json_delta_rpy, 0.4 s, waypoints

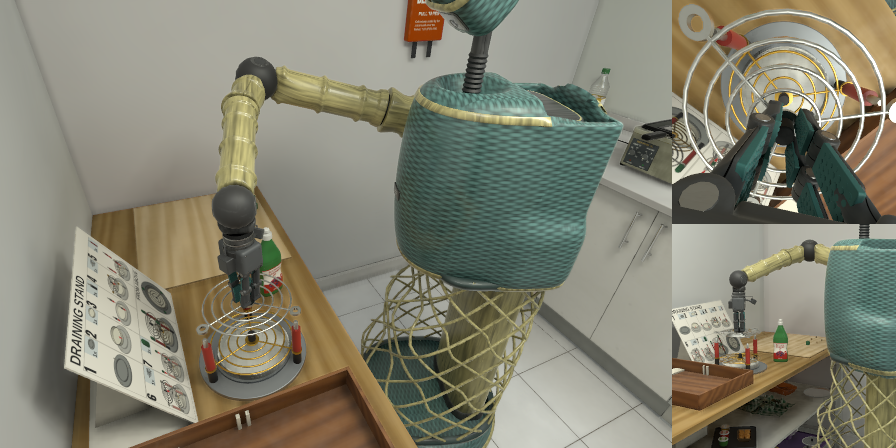R 585 254 206, 0 0 -100, -74 67 0, 15. Base. Camera 443 948 845, -7 -84 -55, -100 7 2

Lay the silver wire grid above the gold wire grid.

{"arm": {"position": {"x": 1.4, "y": -0.7, "z": -31.9}, "rotation": {"roll": 0.1, "pitch": -0.1, "yaw": 0.2}, "grip": 0.00}, "base": {"forward": 0.0, "left": 0.0, "turn_left": -0.1}}
